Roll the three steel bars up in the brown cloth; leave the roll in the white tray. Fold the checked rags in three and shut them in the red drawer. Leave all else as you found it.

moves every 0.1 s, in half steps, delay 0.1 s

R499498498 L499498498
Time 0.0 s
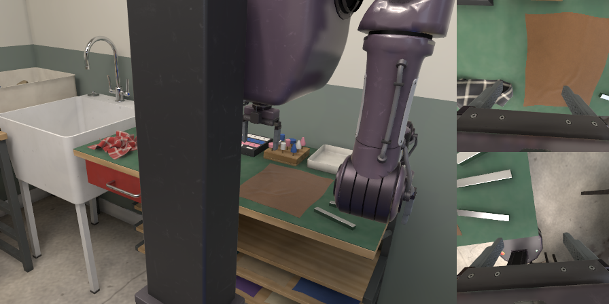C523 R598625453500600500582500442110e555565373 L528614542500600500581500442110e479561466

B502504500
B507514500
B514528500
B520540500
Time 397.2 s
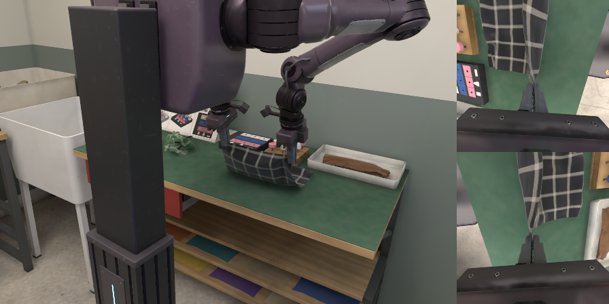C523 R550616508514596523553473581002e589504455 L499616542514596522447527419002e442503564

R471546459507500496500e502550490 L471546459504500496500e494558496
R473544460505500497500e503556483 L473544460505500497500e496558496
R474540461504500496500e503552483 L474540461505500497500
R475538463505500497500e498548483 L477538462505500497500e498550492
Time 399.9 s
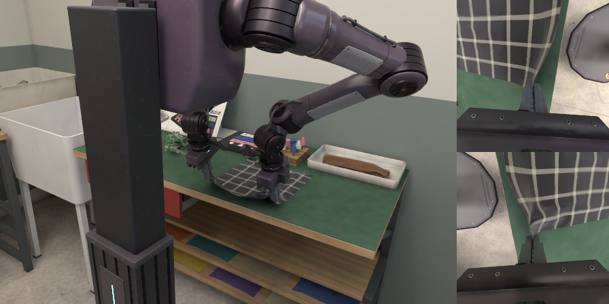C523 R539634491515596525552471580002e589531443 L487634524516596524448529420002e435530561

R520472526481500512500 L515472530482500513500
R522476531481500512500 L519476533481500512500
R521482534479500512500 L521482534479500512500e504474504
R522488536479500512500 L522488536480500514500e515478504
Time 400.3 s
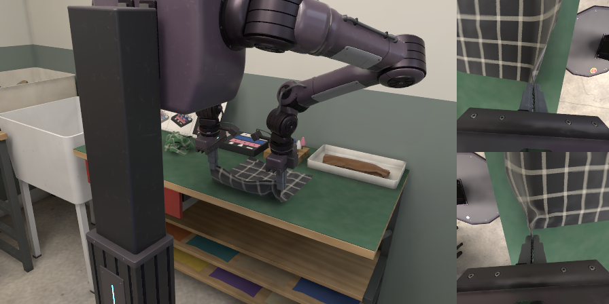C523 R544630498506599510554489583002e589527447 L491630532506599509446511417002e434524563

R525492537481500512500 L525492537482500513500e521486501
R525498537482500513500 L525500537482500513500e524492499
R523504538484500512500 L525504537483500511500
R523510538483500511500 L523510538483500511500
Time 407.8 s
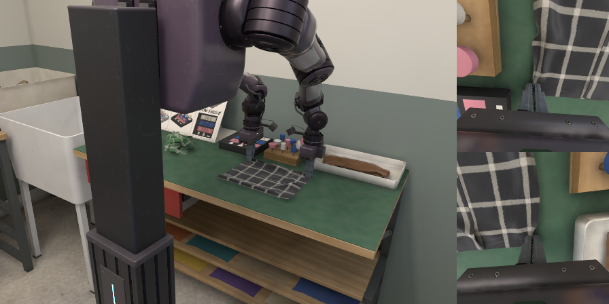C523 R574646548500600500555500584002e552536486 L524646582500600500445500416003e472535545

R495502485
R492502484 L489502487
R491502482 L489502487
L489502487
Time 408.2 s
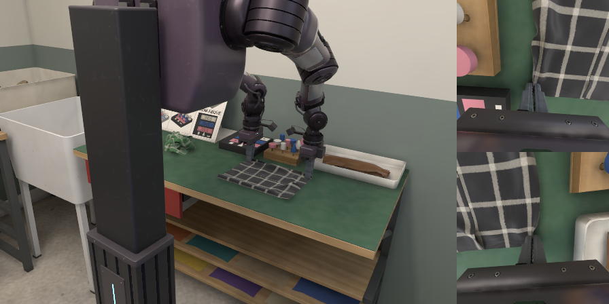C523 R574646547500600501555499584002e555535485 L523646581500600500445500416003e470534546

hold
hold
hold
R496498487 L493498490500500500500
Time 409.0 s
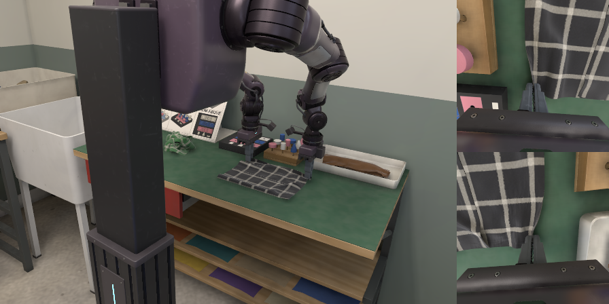C523 R574644545501600502555498584002e560533483 L522644580501600502445503416002e467532550

R492464488510500493500 L492466488508500494500
R489462483510500493500 L487462482510500493500
R488458479512500492500 L484460477513500491500
R483460475515500490500 L482460473515500490500
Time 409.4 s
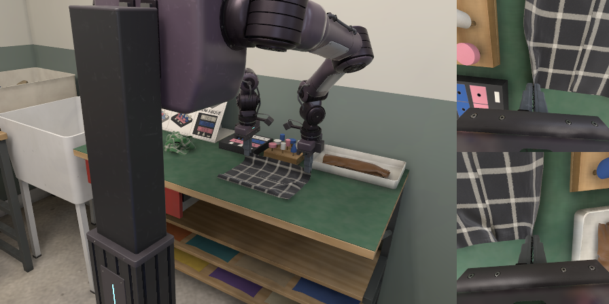C523 R572637543506599509554489583002e572526476 L520637577506599510446511417002e457526557

R481462471515500490500 L480462469515500490500
R479468466515500490500 L478468464515500490500
R478474464515500490500 L474474461515500490500
R474480461515500490500 L474480461513500489500
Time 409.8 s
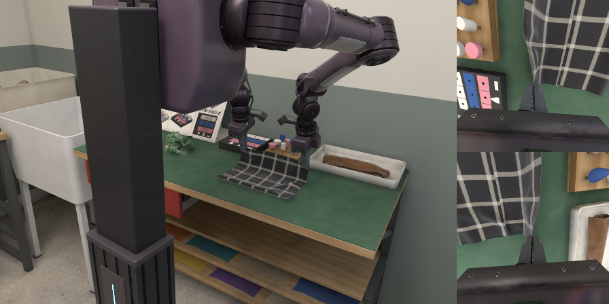C523 R568629536514597521553475581002e582520466 L516629570513597521447525419002e446520562

R473484460515500490500e519490471 L473484460513500489500
R473492458513500491500e514494475 L471492459515500490500e479498503
R473498458513500491500e511504477 L471500459515500490500e487504500
R473508460513500491500e507512479 L473508460515500490500e491512500
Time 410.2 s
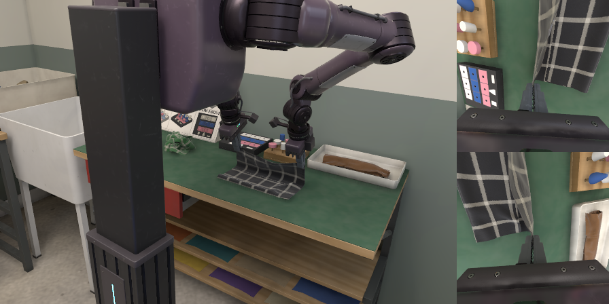C523 R562626528521593532551462577002e586517458 L510626562521593532450538422002e438519563

R473516460515500490500e505516484 L474514461513500491500
R474518461515500490500 L476518461513500491500
R475520463513498491500e502526481 L477520462513500491500
R478522469513500494500e502532477 L478522464513500491500
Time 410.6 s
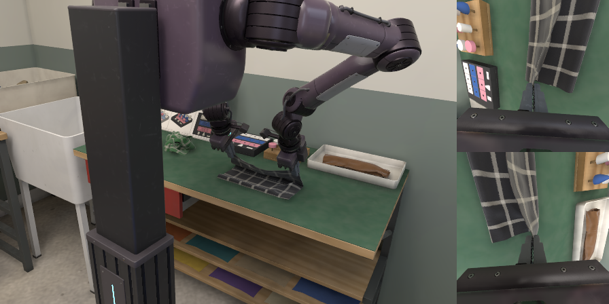C523 R556630519527587542547450573002e588520454 L505630553527587541453549427002e436522563

R481524471513500494500e499532480 L480522469513500491500
R483524475512500492500e499530485 L482524473512500492500
R487524478512500492500e493528495 L485524478510500493500
R488522481510500493500e492522502 L486524480510500493500
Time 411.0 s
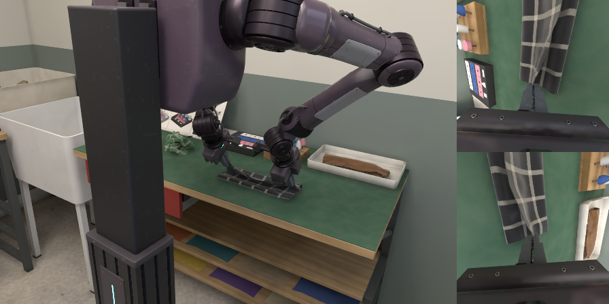C523 R553635513532581549544441568002e588527450 L501635547532581549456559432002e438526562

R490520485509500496500e492518506 L487520482509502496500
R490514489507500496500e494514505 L491514487505502497500
R494508492e495510503 L494508492504500498500
Re496506502
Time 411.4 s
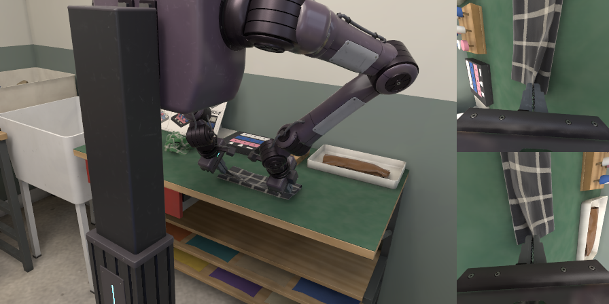C523 R551639511535577553542436564002e586532450 L499639544535577553458564436002e444528560

R498500496502500499500 L496500497
hold
hold
hold
hold
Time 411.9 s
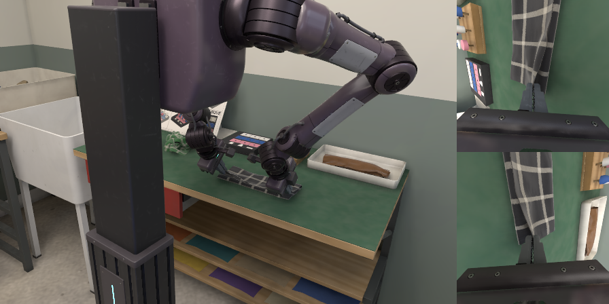C523 R551640510535577554542436564002e586532451 L498640543535577554458564436002e445529560

R498500501 L500500500
R499500503
R499500503 L500500500
hold
hold
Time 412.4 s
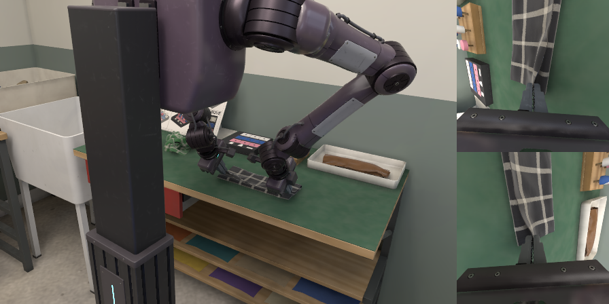C523 R551640511535576554542436564002e586532451 L499640544535577554458564436002e445529560

R496500497500500500504 L499498498502500499510
Re502506490 L499498498502500499504
R499498498500500500508 L499498498499500498508
R501496497e502508486 L498498496
R499496498500500500516e502508486 L498496496500500500515
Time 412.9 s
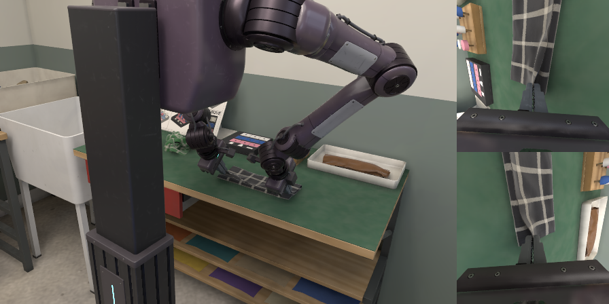C523 R551640511535577554542436564002e586533450 L499640544535577554458564436003e445529560

R498496496e502506486 L498496496
R496496496500498500506e502506486 L498496496500500500506
R495494494e503506487 L496496496
R493494490e501508488 L494494492
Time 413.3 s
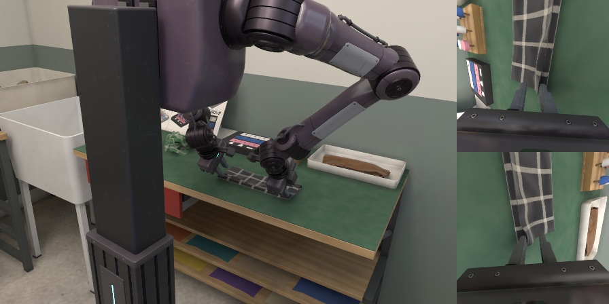C523 R550639510535577554542436564024e587534447 L498639543535577554458564436024e445529560

R490494485e500508487 L488494486
R484494477e500508487 L485494478
R480492469e501506488 L482490473
R480486468498500501503e504496494 L479486470498500501503
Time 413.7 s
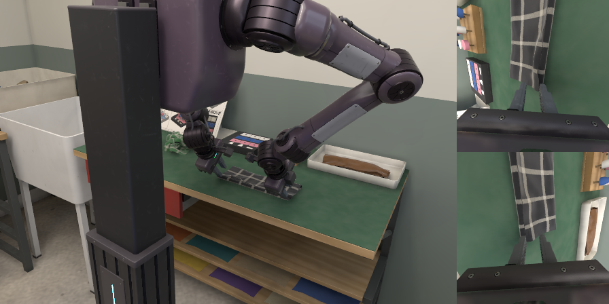C523 R548638507534577554542436565024e587535444 L497638540535577554458564436024e444529560

R480480468496500502500e507492488 L475480472495500503500
R480474472495500503500e510494475 L472474474494500505505
R483474475493502504500e510496466 L459474485494500505500
R487476482496500504503e507498465 L447476497491498504503
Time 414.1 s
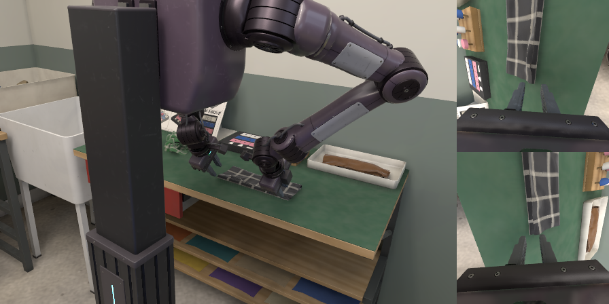C523 R544634501533579552543438566024e588534442 L492634534533579551457561434029e438530561

R492486488496500502500e503504474 L452482506493498504500
L458492510496500504500e478466509
R499500498500500500500 L461500508495500503500e441488502
R499500498 L462500510496500502500e394510494
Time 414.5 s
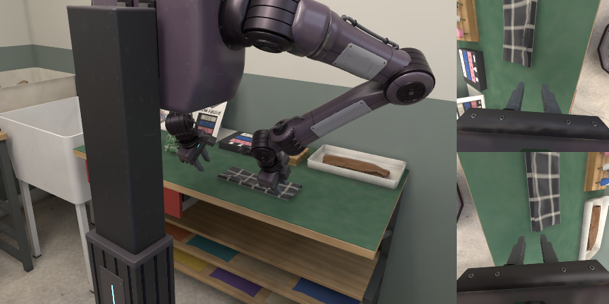C523 R542631498532581549544441568027e589534437 L481630535530583547455556430032e432522563

L453496514496500502503e372518481
L435492521496498502500e364504469
L421494525495500503504e365488457
L418494527494500505500e368476445
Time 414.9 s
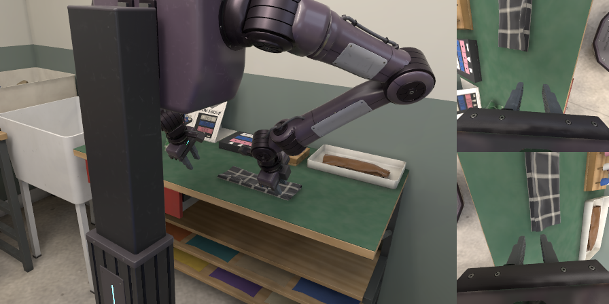C523 R542631498532581549544441568027e589534437 L471630538528585544455552428035e406523560

L418494525494500505503e372472430
L418494525493500504500e388468422
L416496524493498504503e407464421
L418498518
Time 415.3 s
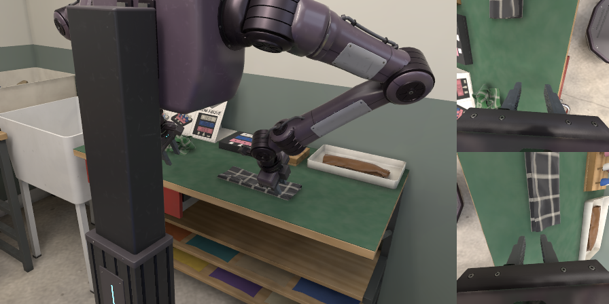C523 R542631498532581549544441568027e589534437 L452629544525588539453547425042e378517545

L419504511
L422510500e467472460
Re500498500 L423516489504500500503e487478482
L423522480507500496500e497490499
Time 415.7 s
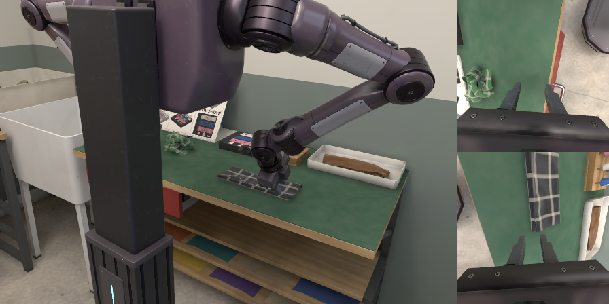C523 R542631498532581549544441568027e589534437 L434630547524589538453545424045e366510531

L421526472511500495500e504504507
L423524471511498495500e506516513
L428524471511500495500e511526513
R501498497 L437522475509500496500e512530512
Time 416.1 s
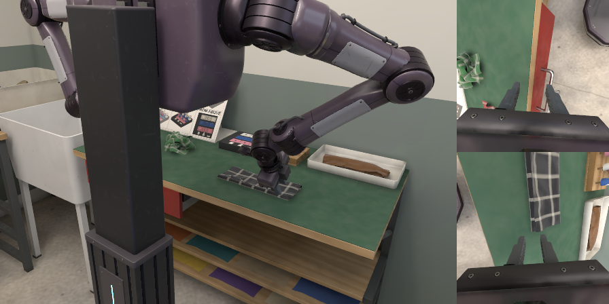C523 R542631498532581549544441568027e589534437 L417635542527586544455551427048e366510532

L447518479507500496503e509528509
Re498504496 L463512485505500497500e503524501
L479506490504500498500
hold
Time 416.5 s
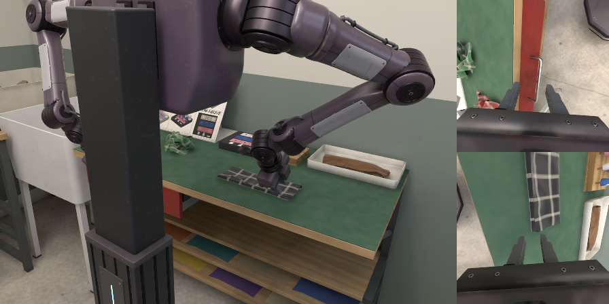C523 R542631498532581549544441568027e590534436 L406639538530582548456557430048e368515533

L497500495
hold
hold
hold
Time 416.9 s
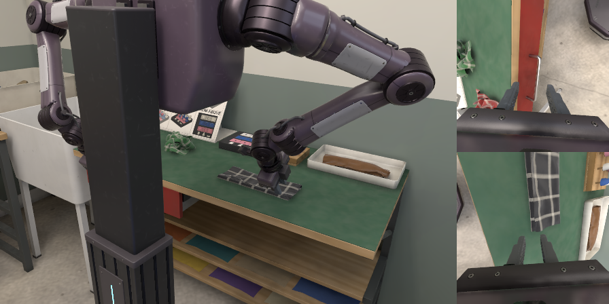C523 R542631498532581549544441568027e589534436 L404640537530582549457557430051e368516533

hold
hold
hold
R503500496 L501500497
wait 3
L498504501502500499500
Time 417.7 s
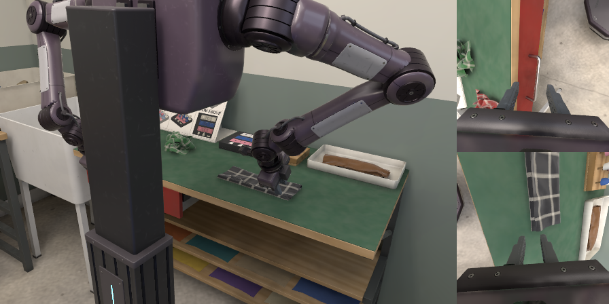C523 R543631498532581549544441568027e590534436 L405640537530582549457557430051e368516533

L496510506502500499496
L493520512
L489528519502500499492
L487536524504500498500
